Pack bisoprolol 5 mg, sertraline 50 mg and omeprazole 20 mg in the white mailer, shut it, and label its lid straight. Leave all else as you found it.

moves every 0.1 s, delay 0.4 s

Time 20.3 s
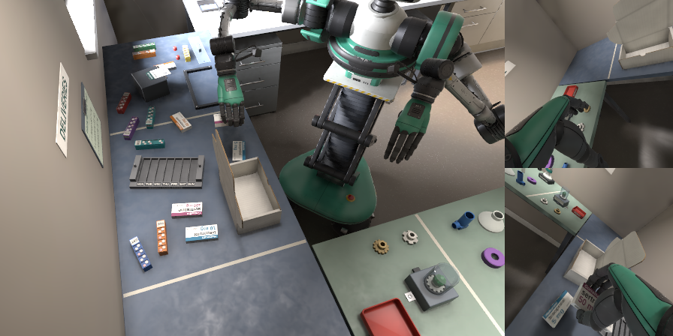C551 R489689452500600500525500403042t515517625i520574625m504574625r488573621l472570610e484645561 L603678418500600500550500586096t515512623i521394624m504394625r488393622l472396602e686678439

R516507448
R517509448500500500500
R516508449
R515507455
R512506464
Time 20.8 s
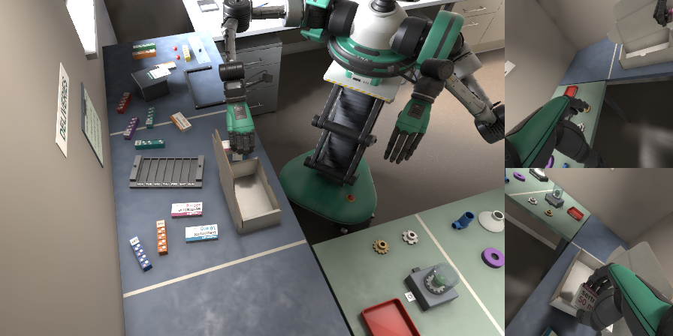C551 R498693426500600500525500403042t515517625i520574625m504574625r488573621l472570610e486644535 L603678418500600500550500586096t515512623i521394624m504394625r488393622l472396602e687678439

R507502479
R502500492
hold
hold
R500513499e500502499
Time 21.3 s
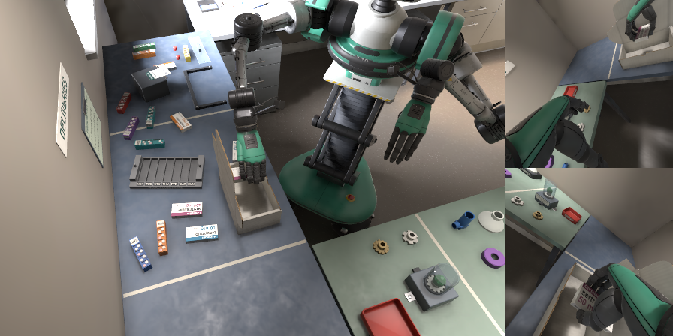C551 R506697403500600501525501403042t515517625i520574625m504574625r488573621l472570610e496646511 L603679418500600500550500586096t515512623i521394624m504394625r488393622l472396602e687678439

R500527498
R499537497
R497539498
R496541499499500501500t499510498i501495499r499499500
R496539499
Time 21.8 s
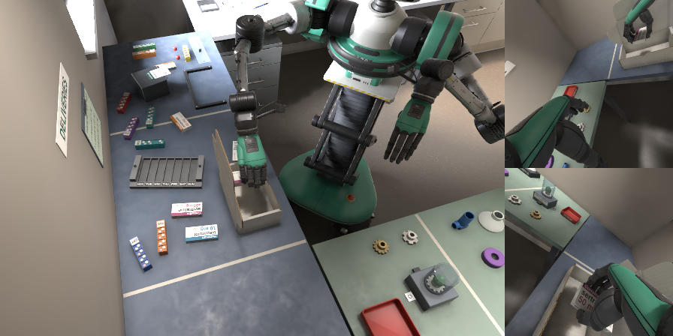C551 R506701402500600500525500403042t515517625i520574625m504574625r488573621l472570610e497647509 L603679418500600500550500586096t515512623i521394624m504394625r488393622l472396602e686678439

R497532499
R498524499500500500500
R499517500e504506496
R499514500e504503497
R499508500e502502498
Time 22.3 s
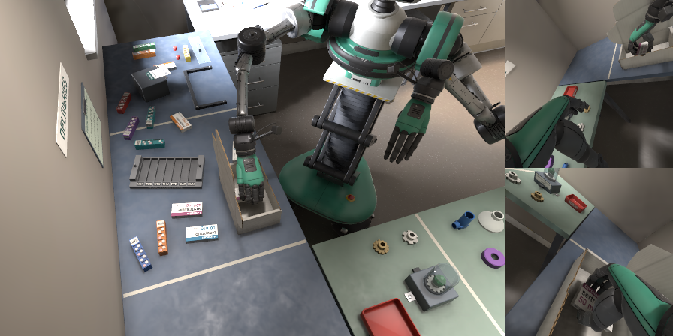C551 R504721401500600500525500403041t515518624i521574625m504574626r487573622l472570610e499657507 L603678418500600500550500586096t515512623i521394624m504394625r488393622l472396602e686678438

hold
hold
hold
R500502501501500500500t501507499i500496499
Rt500502500i500499500m500499500r500499500
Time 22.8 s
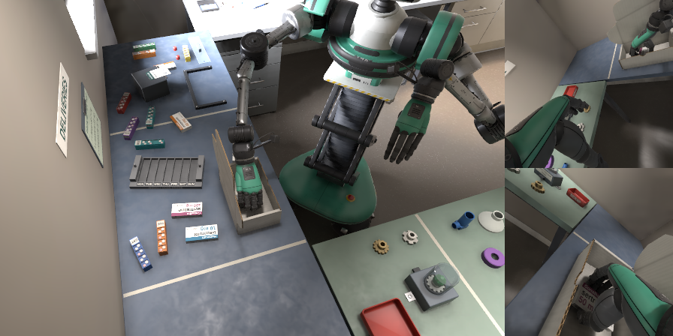C551 R504728401500600499525500403041t515518624i521574625m504574625r487573622l472570610e501660505 L603679418500600500550500586096t515512623i521394624m504394625r488393622l472396602e686678439

Rt500499500i500501500m500501500r500501500l500501500
R500500501t500499500i500502500m500502500r500502500l500502500
R501489501t500499500i500502500m500503500r500503500l500503500
R503475501t500498500i500503500m500503500r500503500l500503500
R504462501t500495500i500505500m500507500r500507500l500507500
R504457501t500490500i500511500m500511500r500513500l500517499
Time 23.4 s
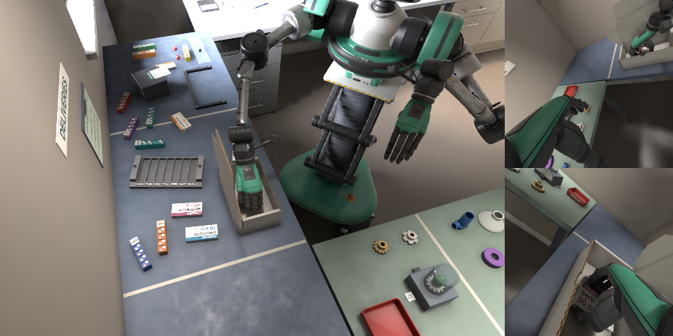C551 R504728401499600500525500403044t515516624i521575625m504574625r487573622l472571610e501660505 L603679418500600500550500586096t515512623i521394624m504394625r488393622l472396602e686678439

R504455501t500486500i500515500m500515500r500516500l501517498
R504455501t500485500i500515500m500515500r500516500l501515497e497478502
R504460501501499499500t500490500e499479501
R502467504l500504498
R496482517l499503499
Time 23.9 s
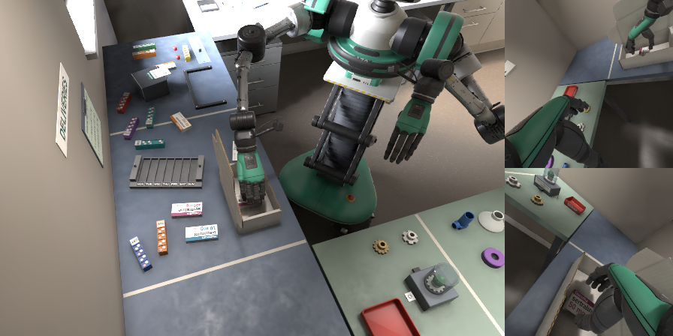C551 R505713401499600500525500403061t515508624i521585625m504585625r487585622l472585609e499654507 L603678418500600500550500586096t515512623i521394624m504394625r488393622l472396602e686678438

R488492531
R481499545
R478500552
R478500555500500500500e480498555
R479500556
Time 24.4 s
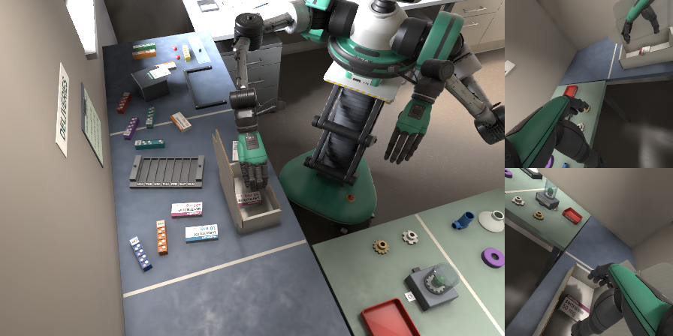C551 R505697406500600501526501403086t515496624i521597625m504597625r487598622l473596607e496646511 L603679418500600500550500586096t515512623i521394624m504394625r488393622l472396602e686678438

R479500555
R477500555
R475500554501503499500
R473500553501507500500
R470501548501512500500
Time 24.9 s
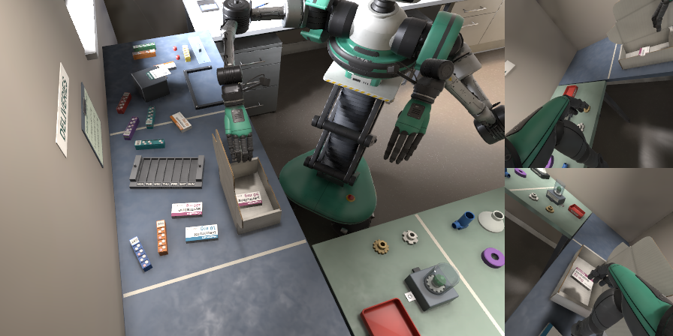C551 R494697432499600500526500403086t515496624i521597625m504597625r487598622l472598606e485645536 L603679418500600500550500586096t515512623i521394624m504394625r488393622l472396602e686678438

R468500542500517500500
R469500533500519500500
R471500526501520500500
R473501521501520500500
R474501519501520500500
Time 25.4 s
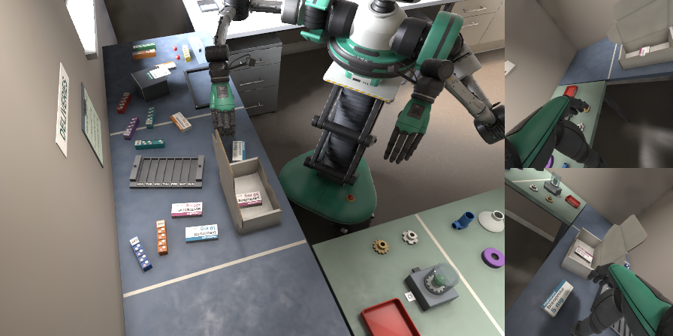C551 R480697458500600500514500401086t515496624i521597625m504597625r487598622l472598606e484647563 L603679418500600500550500586096t515512623i521394624m504394625r488393622l472396602e686678438

R475500518500520500500
R475499518500520500500
R474500518500520500500
R474500518501520500500
R475500517501520501500
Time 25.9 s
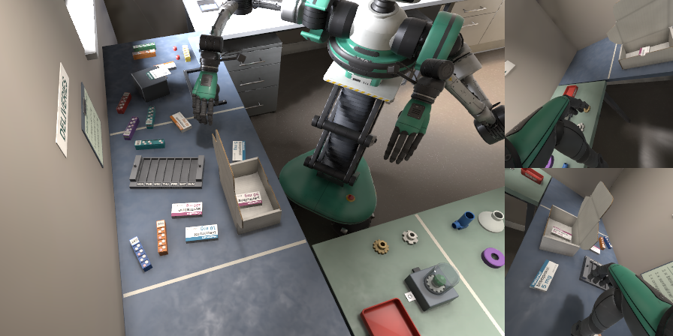C551 R465697470500600500478500402086t515496624i521597625m504597625r487598622l472598606e488648576 L603679418500600500550500586096t515512623i521394624m504394625r488393622l472396602e686678438

R475500518501520501500
R475500518500520500500
R475500518500520500500
R475500518500520501500
R475500518501520501500
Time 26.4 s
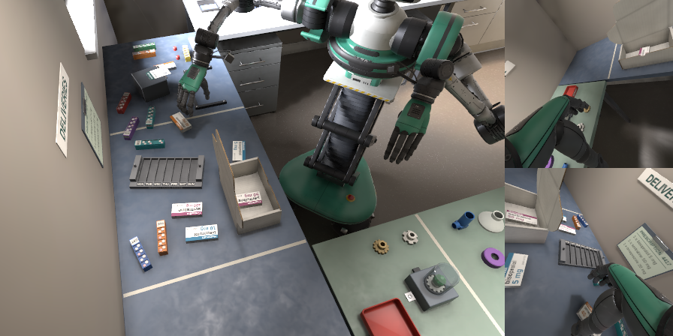C551 R452697479500600501445500416086t515496624i521597625m504597625r487598622l472598606e490649581 L603679418500600500550500586096t515512623i521394624m504394625r488393622l472396602e686678438

R475500517500520500500
R475500517500520500500
R475500518500520500500
R475500518501520500500
R475500518501520500500
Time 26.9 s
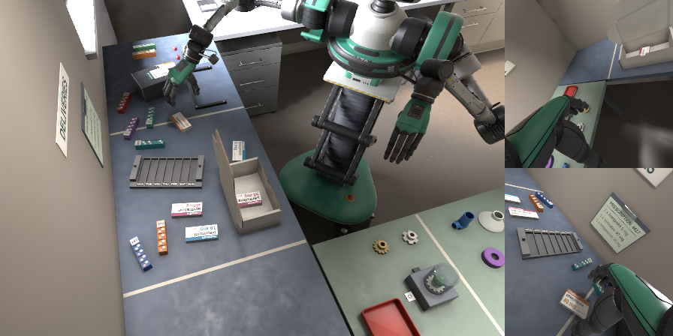C551 R439697488500600501419500441086t515496624i521597625m504597625r487598622l472598606e490649583 L603679418500600500550500586096t515512623i521394624m504394625r488393622l472396602e686678438

R475500517501520501500
R475500517500520501500
R476499517500520501500
R476499518500520500500
R475500518501520500500e494497486
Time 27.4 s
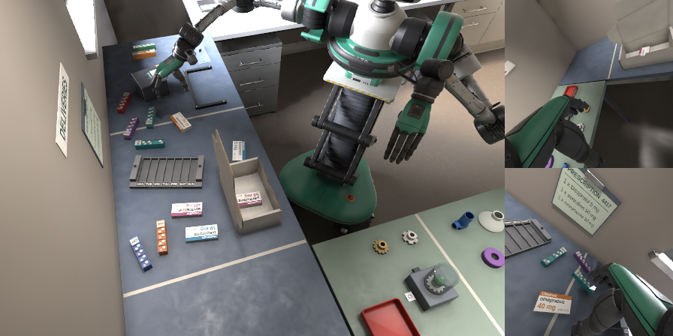C551 R426697497501600500404501473086t515496624i521597625m504597625r487598622l472598606e489649580 L603679418500600500550500586096t515512623i521394624m504394625r488393622l472396602e686678438

R475500517501520500500e494495485
R475499517500520501500
R475500518500520501500
R475500518500520500500
R475500517500520500500
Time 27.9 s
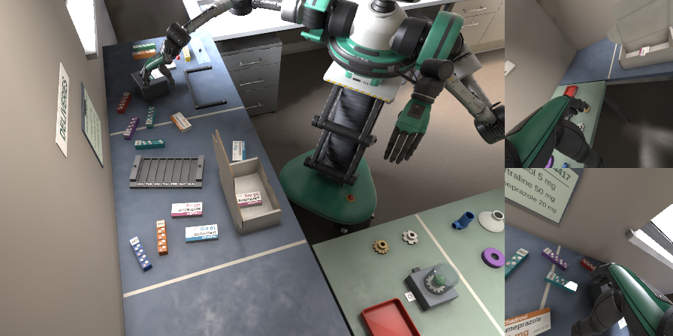C551 R412697506500600501400500509086t515496624i521597625m504597625r487598622l472598606e487649575 L603678418500600500550500586096t515512623i521394624m504394625r488393622l472396602e686678439

R476500517501520500500
R477500515501518501500
R481500513501516501500
R488500508500510501500
hold
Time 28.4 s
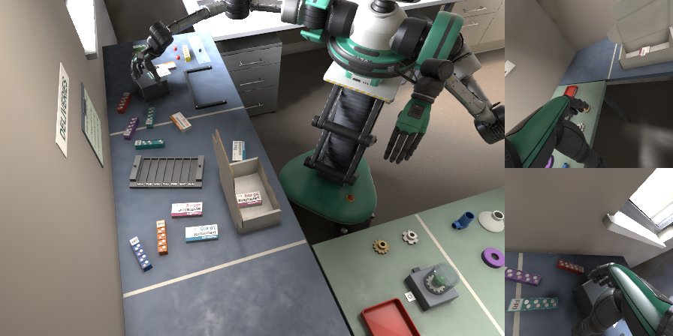C551 R399697515500600500410500543086t515496624i521597625m504597625r487598622l472598606e485647565 L603678418500600500550500586096t515512623i521394624m504394625r488393622l472396602e686678438

R500499501
hold
hold
hold
L497500501
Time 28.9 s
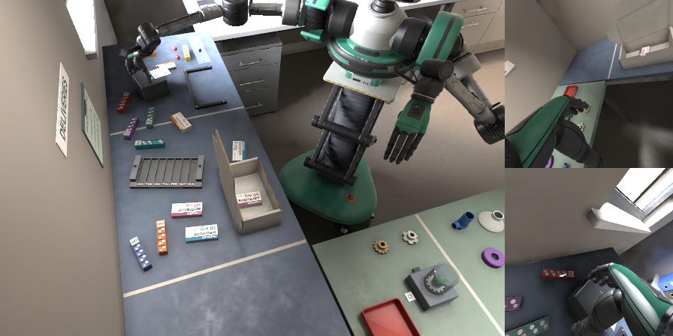C551 R392697519500600500420500560086t515496624i521597625m504597625r487598622l472598606e484647554 L603679418500600500550500586096t515512623i521394624m504394625r488393622l472396602e686678438

L491500502501502502500
L482500504502504504500e491499495
L472500508503506505500e486497492
L462500512503507506500e479496489
L453500516504509507500e473495487
L447500522504511507500e469492485
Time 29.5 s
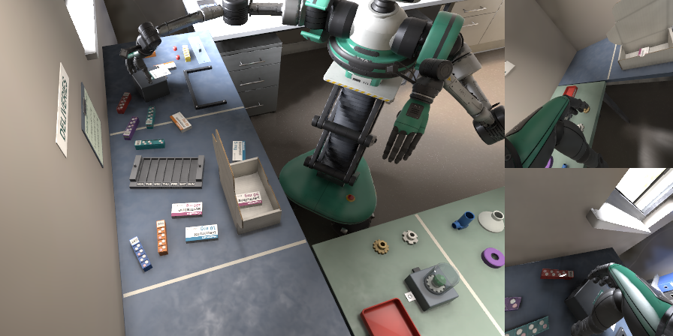C551 R393697520500600500420499559086t515496624i521597625m504597625r487598622l472598606e484647554 L601679418499600500551500586096t515512623i521394624m504394625r488393622l472396602e685678438

L442499527504512506500e465488484
L440500533504513506500e462483485
L440503538503513504500e461478486
L444507540502513503500e459474489
L448509540500512501500e460469491
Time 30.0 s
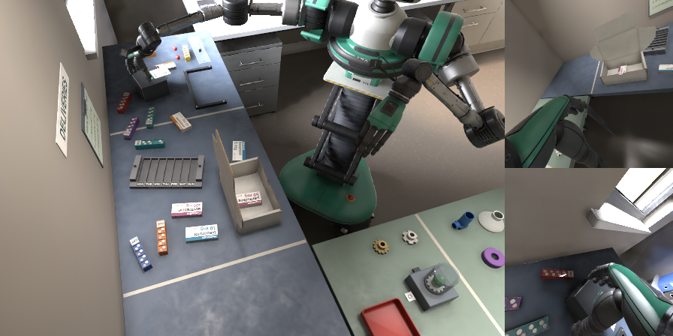C551 R393697520499600500420499559086t515496624i521597625m504597625r487598622l472598606e484647554 L581679426490599507563501578096t515512623i521394624m504394625r488393622l472396602e674676432

L454514538499511499500e462466494
L461518533497509498500e464464497
L469521526496507497500e468464500
L476522519495505497500e472465503
L481520511495504497500e476467505
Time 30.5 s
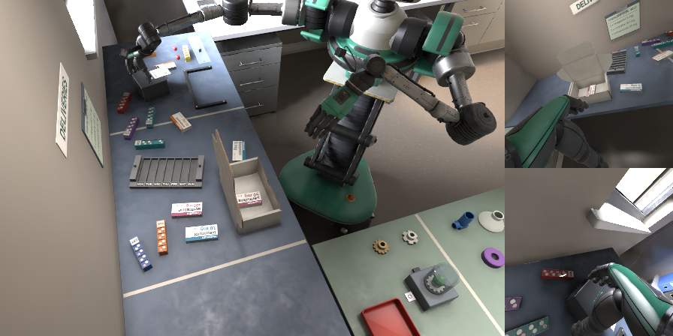C551 R392697520499600500420499559086t515496624i521597625m504597625r487598622l472598606e484647554 L551681444488598514579501562096t515512623i521394624m504394625r488393622l472396602e653664425

L486518505494503497500e480471506
L490516500494501497500e484475506
L494512497495501498500e488480506
L497508497497500498500e493486504
L499504498
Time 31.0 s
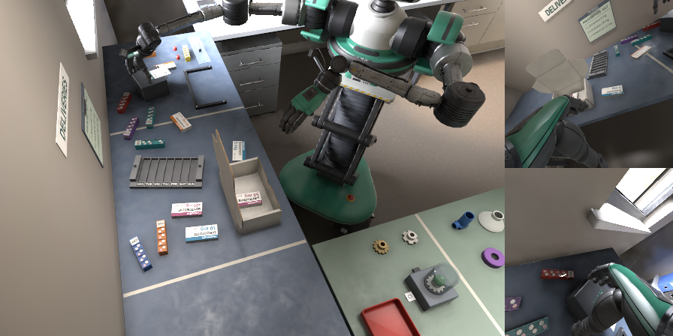C551 R392697520500600500420499559086t515496624i521597625m504597625r487598622l472598606e484647554 L536692456496600507585500552096t515512623i521394624m504394625r488393622l472396602e637646426

hold
hold
L500499500
hold
hold
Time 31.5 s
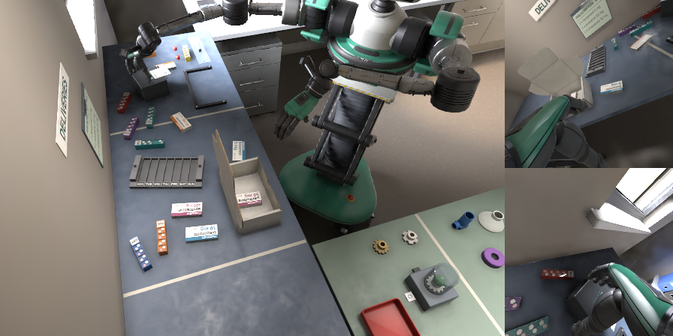C551 R392697520500600500420499559086t515496624i521597625m504597625r487598622l472598606e484647554 L533698454500600500586500551096t515512623i521394624m504394625r488393622l472396602e631637428

hold
B502501496
B508503488
B515506477
B522508467
B527510458
B532512451
B536513445
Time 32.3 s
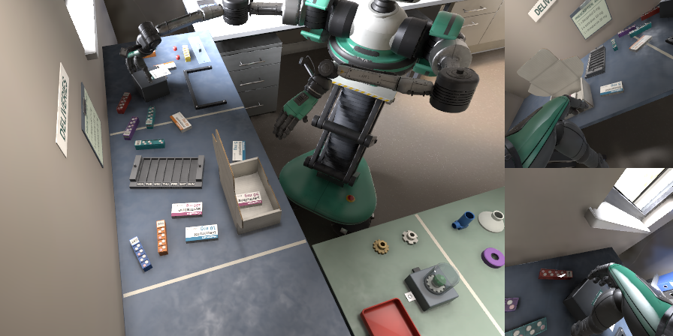C551 R392697522499600500420499560086t515496624i521597625m504597625r487598622l472598606e484647555 L532698455500600500587500550096t515512623i521394624m504394625r488393622l472396602e629638426

B539514441
B540514438
B540514438
B539514439
B537513443
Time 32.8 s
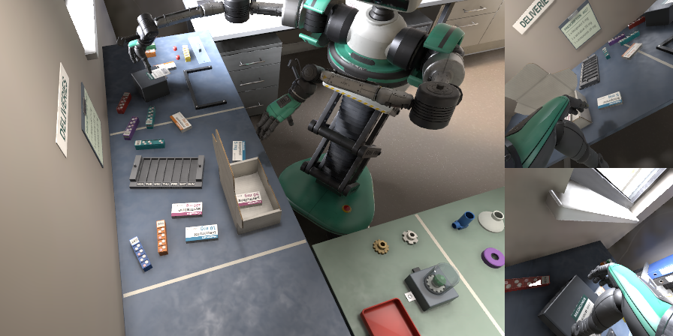C551 R390697540500600500430499572086t515496624i521597625m504597625r487598622l472598606e485647559 L518698452500600500593500536096t515512623i521394624m504394625r488393622l472396602e609638410

B534512448
B529510455
B523509464
B517507474
B510504484
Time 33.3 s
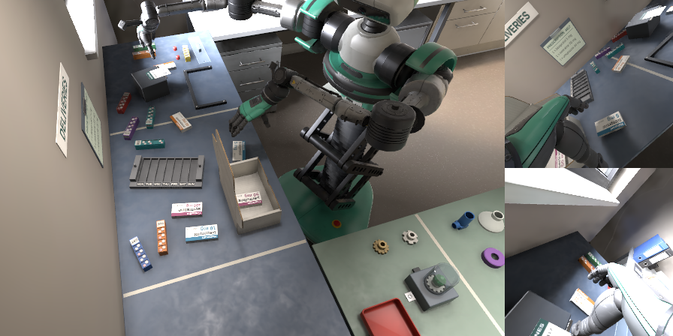C551 R391697567500600501448499585086t515496624i521597625m504597625r487598622l472598606e489647565 L497698453500600500599500515096t515512623i521394624m504394625r488393622l472396602e578638392

hold
hold
hold
hold
hold
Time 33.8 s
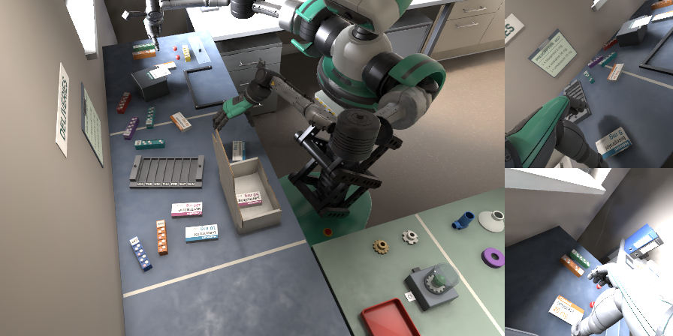C551 R394697581500600501458499591086t515496624i521597625m504597625r487598622l472598606e491647567 L486698456500600500600499503096t515512623i521394624m504394625r488393622l472396602e559637386

R500514499t500501500i500498500m500499500l500499501 L500506499t500499500i500501500m500501500r500501500l500501500
R501528499t500505500i500494500m500495500r500496500l500496502 L501512500t500496501i500505501m500505500r500505500l500503502
R502539500500499500500 L501516500t500495501i500506501r500505500
R501542499t500505500i500495500m500495500r500496500 L501516500t500492501i500507501m500505500r500505500
R501540499t500505500i500494500m500495500r500496500l501496502 L501516499i500506500m500505500r500505500l500503501
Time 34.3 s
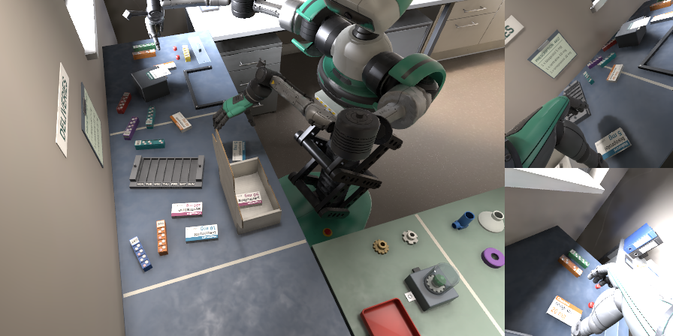C551 R394697581500600501458499591086t515496624i521597625m504597625r487598622l472598606e491647568 L486698456500600500600500503096t515512623i521394624m504394625r488393622l472396602e559638386

R501534499t500505500i500494500m500495500r500496500l501496502 L501516500t500495500i500505500m500505500r500505500l500503502
R501527500t500505500i500495500m500495500r500496500 L501516499t500496500i500504500m500505500r500505500
R500521499t500505500i500495500m500495500r500496500l500494501 L501516500t500495500i500505500m500505500r500505500l500499500
R500518500t500505500i500495500m500495500r500495500l499497500 L501516500t500495500i500505500m500505500r500505500l500501501e498505502
R500516500t500504500i500495500m500495500r500495500l499499499 L501516500t500495500i500504500m500505500r500505500l500502501
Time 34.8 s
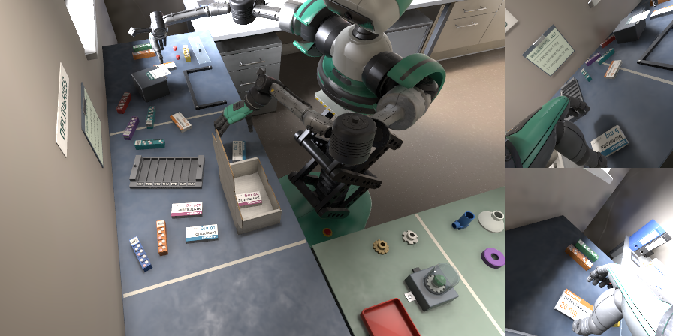C551 R395716581500600500457500590072t515502624i521589625m504590625r487593622l472593608e490653567 L486705456500600500600500503086t515503625i521404626m504400625r488400622l472399604e558641386

R500510500t500504500i500495500m500495500r500495500l499502499 L500515499t500495500i500505500m500505500r500505500l500503501
Rt500504500i500495500m500495500r500495500l499503498 L501515499t500495500i500505500m500505500r500505500l501503501
Rt500504500i500495500m500495500r500495500l499503498 L501516499t500496500i500505500m500505500r500505500
Rt500504500i500495500m500495500r500495500l499505498 L501516500t500496500i500505500m500505500r500505500l500504502
Rt500504500i500495500m500495500r500495500l499508498 L500517500t500496500i500505500m500505500r500505500l500508503
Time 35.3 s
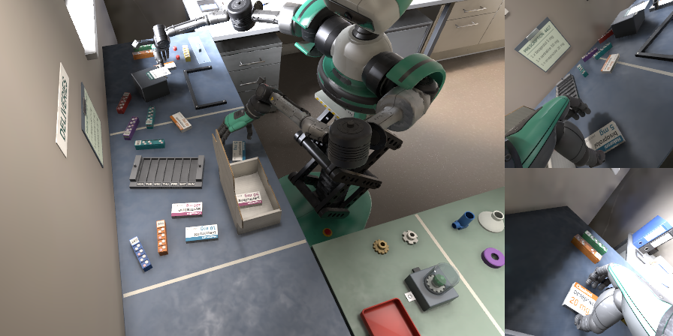C551 R395728580500600500457500590057t515510624i521580625m504583625r487586622l473583611e489658563 L487714456500600500600500503072t515496624i521411625m504409625r488408622l472402606e557645386

Rt500504500i500495500m500495500r500495500 L501519500t500496500i500505500m500505500r500505500l500511502
Rt500499500i499500500m500495500r500495500 L500520500t500496500i500505500m500505500r500505500l500507501
R501501500t500501500i500499500m499500500r500493500 L500518501t500496500i500505500m500505500r500505500l500505500e498508503
Rt501507499i500497499m500500499r500494500 L500511500t500496500i500505500m500505500r500505500l500505500e498503502
Rt501511499i500495499 Lt500496500i500505500m500505500r500505500
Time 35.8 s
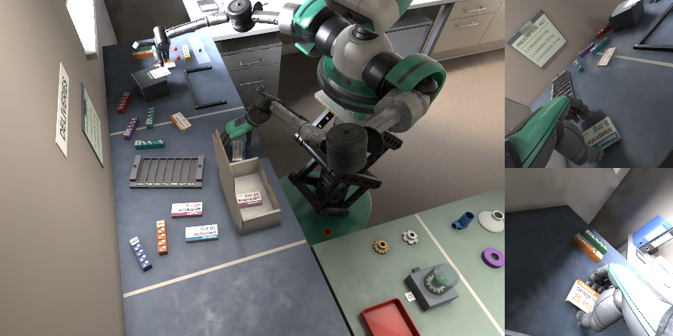C551 R395728580500600500457500590045t515515624i521575625m504575625r487578622l473585611e489658563 L487722455500600500600500503057t515490624i521419625m504416625r488416622l472408608e557650387

Rm500498499 Lt500496500i500505500m500505500r500505500l500505500
R500498500t499509499m500498500 Lt500496500i500506500m500505500r500505500l500505500
R500488500 Lt499500500i500501500m500505500r500505500l500505500
R500475500 Lt500496499i500503499m500500499r500504500l500507500
R500463500r501497499e503483509 Lt500490499i500504499r500501500
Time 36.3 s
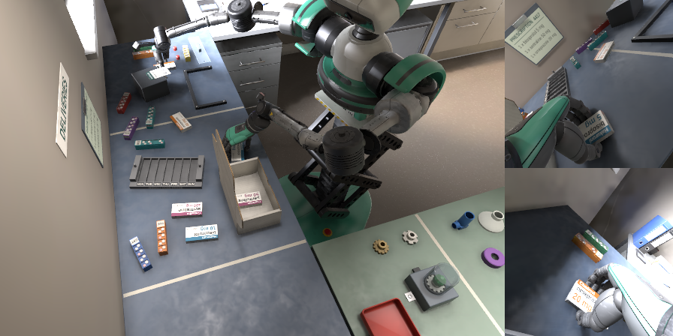C551 R395728580500600500457500590043t516516624i521573625m504573625r487571622l472590609e489658563 L487728455500600500600500503046t515485624i521425626m504424625r488424622l473420609e556653387

R500457500 Lt500489499i500505499
R500455500 Lm500502500r500501500
R501457500500499499500 Ll500501500
R500462499 Lm500503500
R501469498499499500500 L500500500
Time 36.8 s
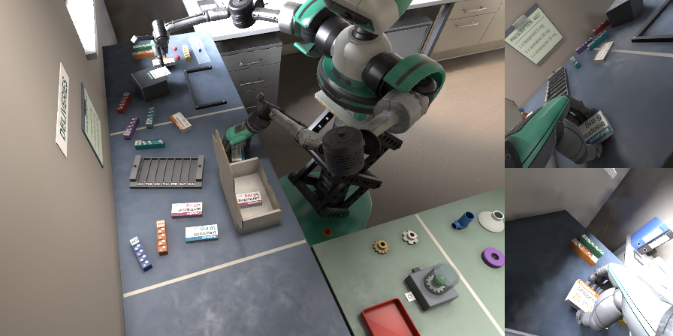C551 R395720581500600500457500590042t515516624i521573625m504573625r487571622l472590609e490654566 L487728455500600500600500503043t515485624i521427625m504427625r488429622l472429609e556653387

R506481491500494500500 L500490500
R513492484500488500500 L500476500
R519497477500483500500 L501462500
R522498475500480500500 L501456499e504476496
R523498473500479500500 L501455500e504474497
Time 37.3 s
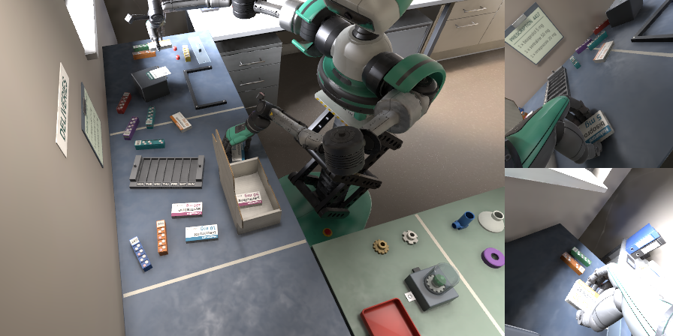C551 R395699580500600500456500590042t515516624i521573625m504573625r488571622l472590609e492648569 L487728455500600500600500503042t515484624i521427625m504427625r488428622l472430609e556653387

R522498473499480500500 L500456500e504476498
R521498473499480499500 L500461500e503481500
R521498473499480499500 L500467501500501500500e503484500
R522498473500480500500 L501478509500506500500
R522499473500480500500 L502488516500512500500
